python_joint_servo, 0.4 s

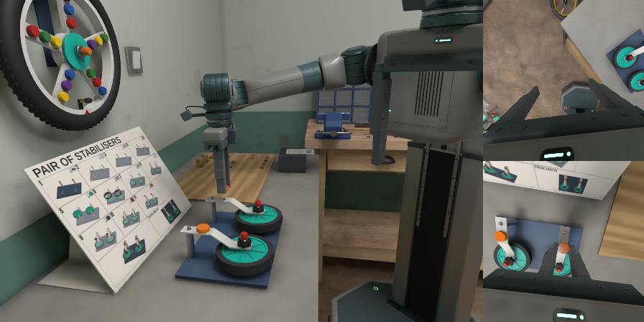R joints 75 38 -73 101 80 -101 105, 614 -207 124, -1 -1 -100, -70 -71 1, 28. L joints 107 52 -89 107 104 -100 71, 563 301 303, 0 0 -100, 26 -97 0, 128. Torso joints 678. Base. Camera 978 519 442, -48 -83 -29, -86 51 -4
right.servo_j([1.313, 0.662, -1.266, 1.759, 1.395, -1.757, 1.824])
right.gripper.move(0.028)
left.servo_j([1.865, 0.906, -1.560, 1.868, 1.811, -1.747, 1.244])
left.gripper.move(0.128)
torso.move(0.678)
base.move(0.000, 0.000, 0.000)

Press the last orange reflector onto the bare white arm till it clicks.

right.servo_j([1.295, 0.659, -1.272, 1.753, 1.372, -1.736, 1.819])
right.gripper.move(0.001)
left.servo_j([1.865, 0.906, -1.560, 1.867, 1.811, -1.747, 1.243])
